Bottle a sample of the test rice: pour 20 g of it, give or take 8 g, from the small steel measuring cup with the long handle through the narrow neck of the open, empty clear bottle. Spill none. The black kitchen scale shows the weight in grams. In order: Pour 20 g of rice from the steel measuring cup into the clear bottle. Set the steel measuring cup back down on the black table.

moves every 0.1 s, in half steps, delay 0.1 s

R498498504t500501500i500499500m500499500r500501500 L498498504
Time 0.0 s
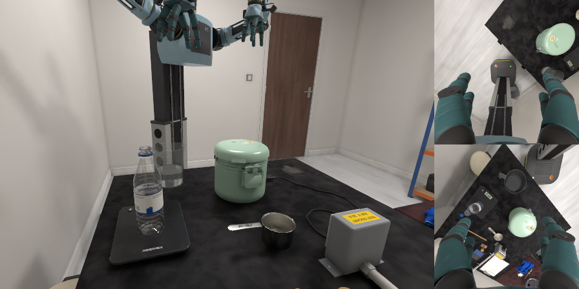C516 R472474422500600500546500589112t519434631i519566631m481566631r481434631e403415455 L536459510500600500454500411112t519566631i519434631m481434631r481566631e552422583

Rt500505500i500500499
Rm500486504r500514504
Rt500506500i500499499m500485504r500515504
Rt500507500i500498500m500485504r500515504
Ri500496501m500485503r500515503
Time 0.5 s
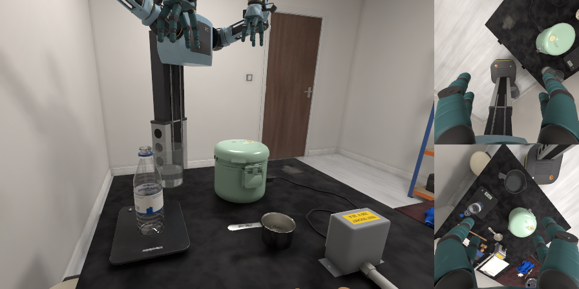C516 R472474422500600500546500589108t519441631i519565630m481554634r481446634e403415455 L535458510500600500454500411112t519566631i519434631m481434631r481566631e552422583

Ri500496501m500485502r500515502
Ri500496500m500485501r500515501
Ri500497500m500486500r500514500
Ri500497500m500489500r500511500
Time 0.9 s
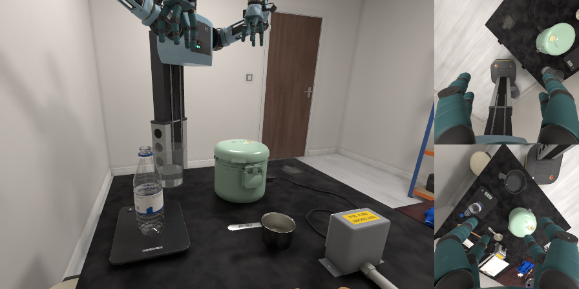C516 R472474422500600500546500589098t519445631i519560631m481536637r481464637e403415455 L535458510500600500454500411112t519566631i519434631m481434631r481566631e552422583

Ri500496500m500491499r500509499
Ri500496500m500493499r500507499
Ri500496500m500495499r500505499
Ri500498500m500495498r500505498
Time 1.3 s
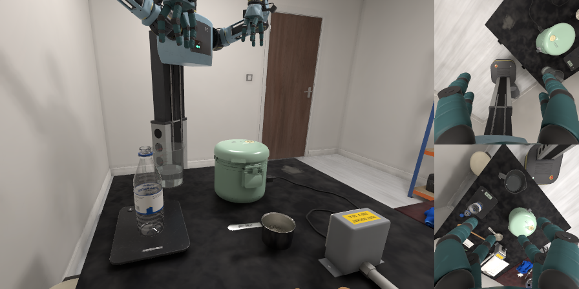C516 R472474422500600500546500589093t519445631i519555631m481526636r481474636e403415455 L535458510500600500454500411112t519566631i519434631m481434631r481566631e552422583

Rm500496498r500504498
Rm500496498r500504498
Rm500496498r500504498
Rm500495498r500505498
R498498507m500495498r500505498
Rm500496498r500504498
hold
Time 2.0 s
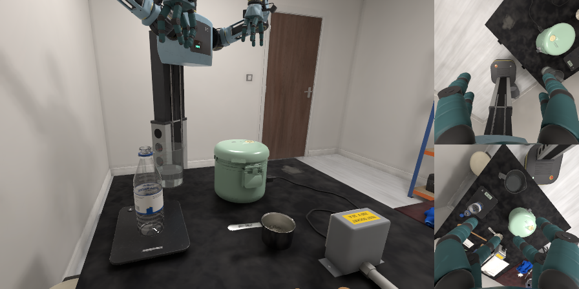C516 R472474422500600500546500589093t519445631i519555631m481518632r481482632e403415455 L535458510500600500454500411112t519566631i519434631m481434631r481566631e552422583

R498496504m500499499r500501499
hold
L500500503
hold
R500500503
R506502498497500497500
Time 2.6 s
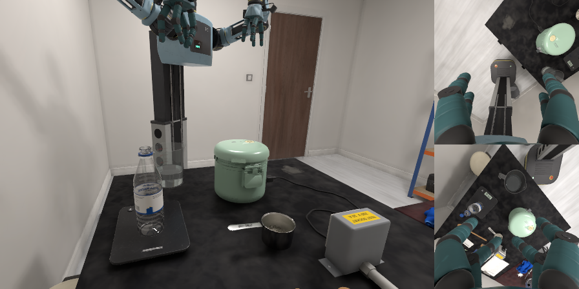C516 R472473422500600500546500589093t519445631i519555631m481517631r481483631e403415456 L536459510500600500454500411112t519566631i519434631m481434631r481566631e552422583

R515504490496502495500
R532510475494502490500
R547516462490504485500
R566522445486504478500
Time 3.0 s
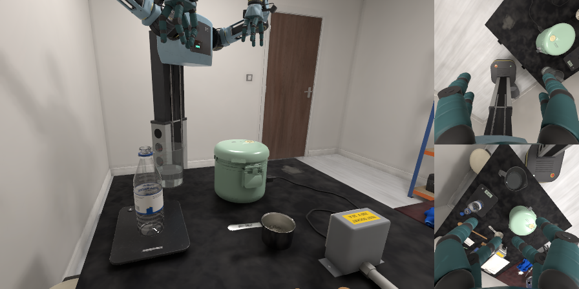C516 R474474420502600499546500589093t519445631i519555631m481517631r481483631e404416454 L536459510500600500454500411112t519566631i519434631m481434631r481566631e552422582

R582528432483506475500
R595530423481506469500
R601534418480508467500e552640447
R602534413478508466500e567682455
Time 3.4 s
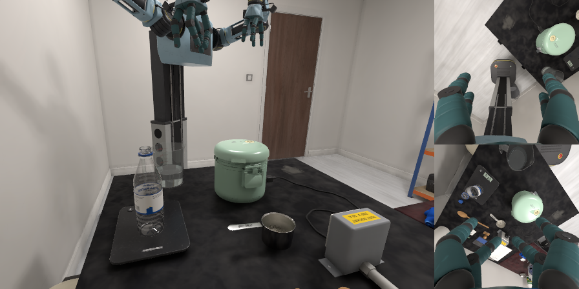C516 R486478410514599492548501588093t519445631i519555631m481517631r481483631e409425448 L536459510500600500454500411112t519566631i519434631m481434631r481566631e552422583

R602536413478510466500
R604538413478510466500
R608538417477510467500
R610536419477510467500
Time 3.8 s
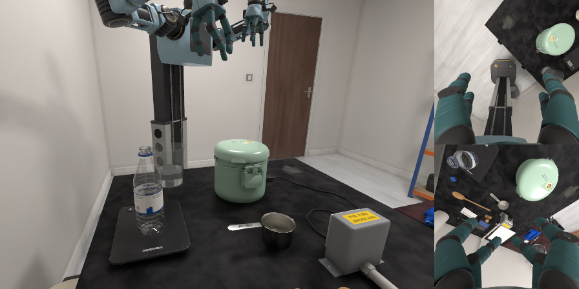C516 R502484396530593481552500585093t519445631i519555631m481517631r481483631e420451442 L535459509500600500454500411112t519566631i519434631m481434631r481566631e552422583

R610534419474510467500
R605532417474508467500
R600532419475508468500
R587528430478506471500
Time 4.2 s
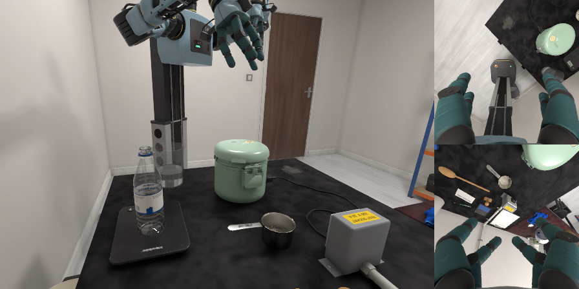C516 R519490382544584470556500583093t519445631i519555631m481517631r481483631e434462442 L536459510500600500455500411112t519566631i519434631m481434631r481566631e552422583

R574522442482506476500
R556516457484506482500
R537508473488504486500
R521504487
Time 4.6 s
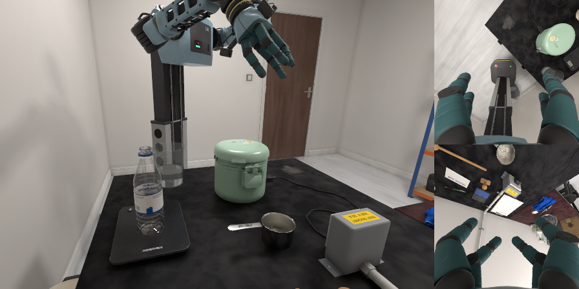C516 R533494370554574461559500581093t519445631i519555631m481517631r481483631e447466444 L536459510500600500454500411112t519566631i519434631m481434631r481566631e552422583

hold
R503498500
hold
hold
